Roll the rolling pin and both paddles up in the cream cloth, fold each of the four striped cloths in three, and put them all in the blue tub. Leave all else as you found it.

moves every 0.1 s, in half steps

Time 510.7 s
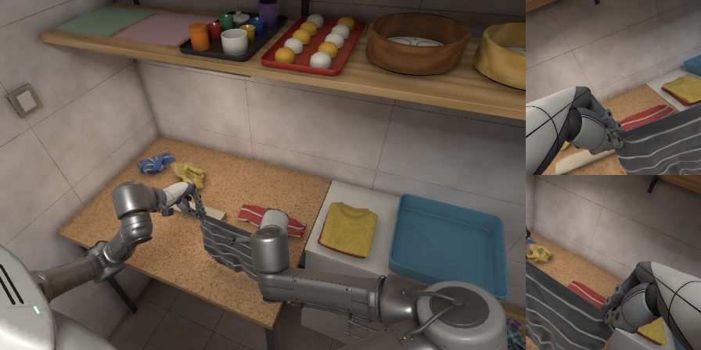C545 R491684380483595525532482593000t517540635i527552635m509552636r489546560e560619290 L442684403531595503465514407000t517458636i527447635m507449636r489454561e366712380

R500498500t503522492 L499498498493478499500t502486496i497506498e454438561
R498498501497502499500t503522492 L497498499493476499500t502484495i497507497m499506497e447420569
R496500500496504500500t503522492 L497500499491476500500t502482494i497508497e454414565
R497498499t503522492 L497498499491478500500t502481493i496509496m499507496r500499499e463416556
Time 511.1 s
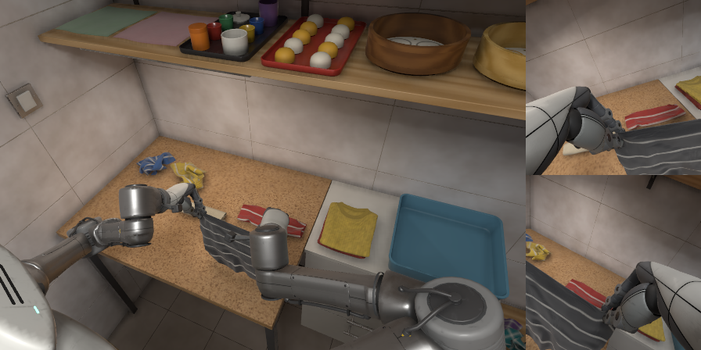C545 R491684380483596523535484592000t517540635i527552635m509552636r489546560e559618291 L442684403530595503481509402000t517458636i527447635m507449636r489454561e357697393

R499498498498502501500t503522492 L499498498493482499500t503479492i496510496m499508495e473422545
R499500498500502500500t503522492 L499498498495484498500t503477492i496510496m498509495e480440534
R499500498500502500500t503522492 L499498498495488498500t503478492e488454523
Rt503522492 L497498499496492500500t502479493m498508496
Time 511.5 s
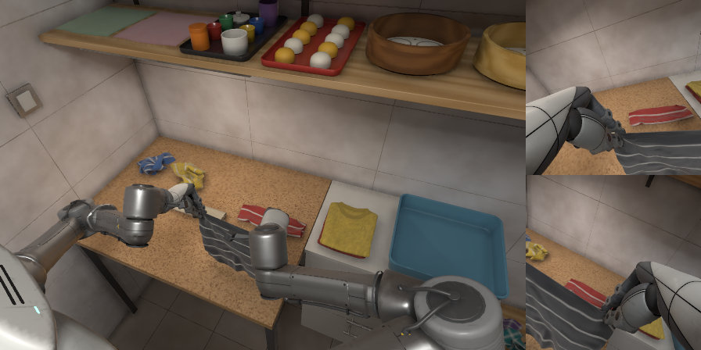C545 R492684380483596523536484592000t517540635i527552635m509552636r489546560e559618292 L442684403530595503492506400000t517457636i527447635m505449635r489453560e353684400

Rt503522492 Lt502485495i497507497m501505497
Rt503522492 L499498498500500500500t502487496i497506498m502504498
Rt503522492 L499498498t502488496
Rt503522492 Lt501488496r500501501
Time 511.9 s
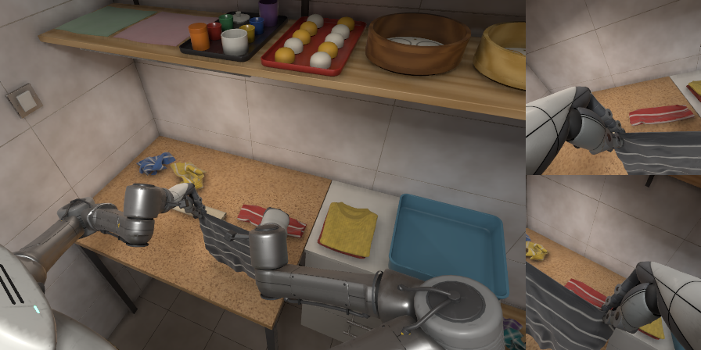C545 R492684380483596523536484592000t517540635i527552635m509552636r489546560e559618292 L442684403530595503492505400000t517457636i527447636m507449635r489453560e353683400

Rt503522492 Lt502488496
Rt503522492 Lt502488496
Rt503522492 Lt502487496
Rt503522492 Lt502487496
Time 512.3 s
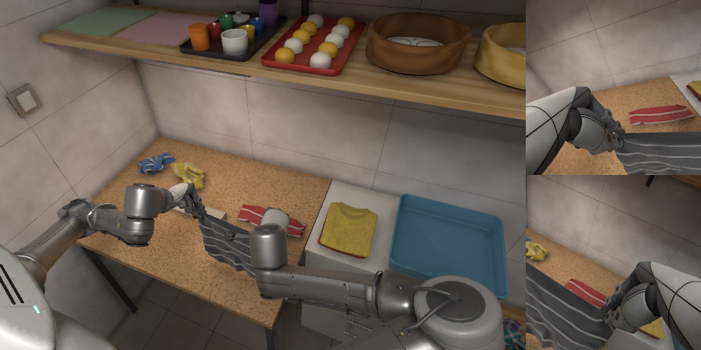C545 R492684380483596523536484592000t517540635i527552635m509552636r489546560e559618292 L442684403530595503492505400000t517457636i527447635m507449635r489454561e353683400

Rt503522492 Lt502487496
Rt503522492 Lt502487496
Rt503522492 Lt502487496
Rt503522492 Lt502487496
Rt503522492 Lt502487496
Rt503522492 Lt502487496
R497498499t503522492 Lt502487496
R500502504497502502500t503522492 L501502502501500502500t502487496e492486507
R504508511493502504500t503522492 L503510510505502504500t502487496e492474509
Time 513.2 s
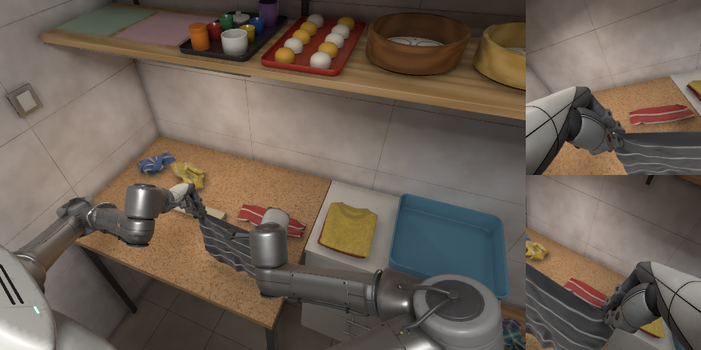C545 R492685381482596522537486592000t517540635i527552635m509552636r489546560e559618292 L443685404529596503492506400000t517457636i527447635m507449635r489454561e353682401

R507516521490500503500t503522492 L508516518506504506500t502487496e484470512
R510522526490500503500t503522492 L511522524503504505500t502487496e486478508
R514524533491500505500t503522492 L513524532499504503500t502487496
R516528537493500504500t503522492 L516526537497506502500t502485495i497507497m499505497
